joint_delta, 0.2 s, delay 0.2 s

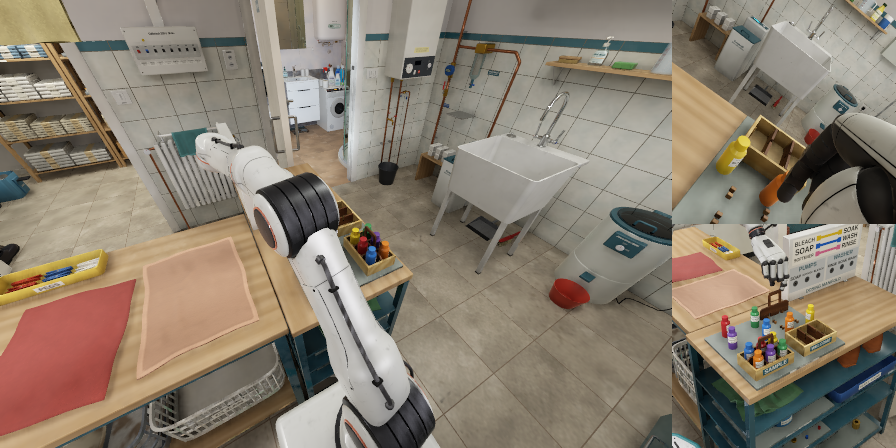R joints -11 33 70 -76 107 73, 706 -36 165, 1 -10 -99, 0 -99 10, 22, tips 21 36 176, 22 98 178, 9 61 105, -14 57 93, -31 56 84. Torso joints 474. Base. Camera 18 118 670, 67 -35 -65, -46 -89 0

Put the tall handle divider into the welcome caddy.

R491538445480577484499t500500500i500499500m500500500r500500500l500501499 B500500500
